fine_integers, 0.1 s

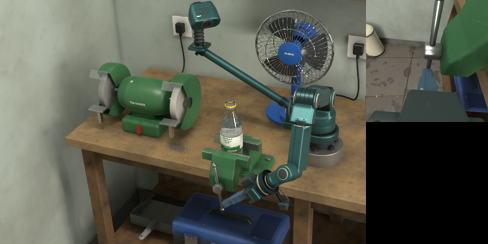R 336 -174 801, 0 -77 -64, -100 0 0, 0. Camera 1614 407 1888, -76 -42 -50, -45 89 -7
33604,-17432,80150,17027,-16983,7924,0

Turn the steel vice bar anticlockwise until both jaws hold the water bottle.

33634,-17540,80182,16989,-16939,7975,41
